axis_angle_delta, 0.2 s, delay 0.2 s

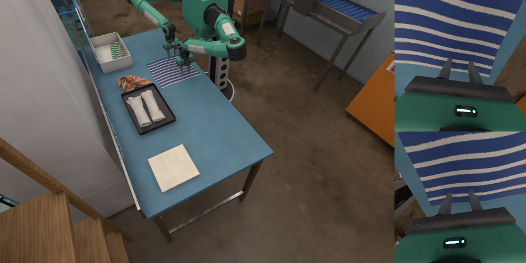R 362 81 31, 0 -1 -100, 100 1 0, 41. L 362 301 32, 0 -1 -100, -100 1 0, 40. Base. Camera 865 1416 967, -28 -53 -80, -88 48 -1

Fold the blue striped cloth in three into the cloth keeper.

right position: -0.1 -0.1 -1.0
left position: 0.0 0.0 -1.0
base: 0.0 0.0 0.0
